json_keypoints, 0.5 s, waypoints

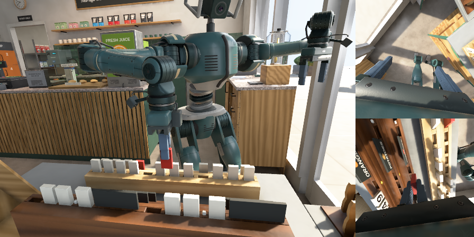R 420 -398 182, 0 1 -100, -83 56 0, 11. L 373 238 307, 0 0 -100, 0 -100 0, 110. Base. Camera 839 -545 414, -87 38 -30, 42 91 -5
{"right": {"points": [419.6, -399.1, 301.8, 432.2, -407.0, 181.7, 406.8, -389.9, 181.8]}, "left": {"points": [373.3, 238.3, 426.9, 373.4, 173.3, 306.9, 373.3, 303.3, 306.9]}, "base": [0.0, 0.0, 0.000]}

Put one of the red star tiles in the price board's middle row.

{"right": {"points": [484.8, -442.4, 293.2, 493.7, -448.0, 173.3, 477.1, -436.8, 173.2]}, "left": {"points": [373.5, 238.3, 426.6, 373.5, 173.3, 306.6, 373.5, 303.3, 306.6]}, "base": [-0.2, 0.0, 0.000]}
